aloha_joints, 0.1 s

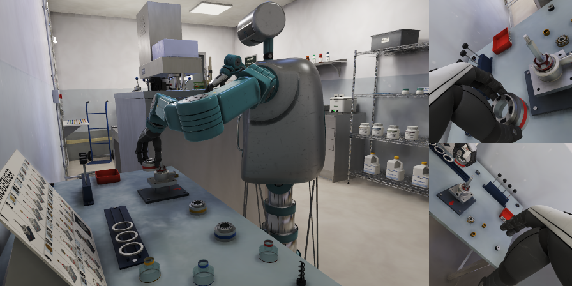R joints 67 69 -24 137 100 -89 21, 332 -228 348, 0 0 -100, 70 71 0, 96, tips 15 -12 123, 21 106 124, 4 106 125. L joints 37 74 -39 132 56 -63 34, 414 279 161, 0 0 -100, -94 35 0, 50, tips 16 -13 124, 24 -78 126, 7 -78 126. Torso joints 364. Base. Camera -109 1109 393, 32 -93 -18, -95 -32 -3
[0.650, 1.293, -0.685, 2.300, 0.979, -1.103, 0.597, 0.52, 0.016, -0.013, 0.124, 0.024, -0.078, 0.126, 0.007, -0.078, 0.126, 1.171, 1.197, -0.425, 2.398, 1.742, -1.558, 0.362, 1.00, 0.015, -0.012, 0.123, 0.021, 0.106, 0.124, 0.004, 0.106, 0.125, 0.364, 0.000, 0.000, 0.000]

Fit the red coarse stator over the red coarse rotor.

[0.831, 1.119, -0.672, 2.300, 1.058, -1.329, 0.558, 0.37, 0.016, -0.033, 0.121, 0.023, -0.068, 0.124, 0.006, -0.067, 0.123, 1.169, 1.199, -0.424, 2.398, 1.743, -1.556, 0.360, 1.00, 0.015, -0.012, 0.123, 0.021, 0.106, 0.124, 0.004, 0.106, 0.125, 0.364, 0.000, 0.000, 0.000]
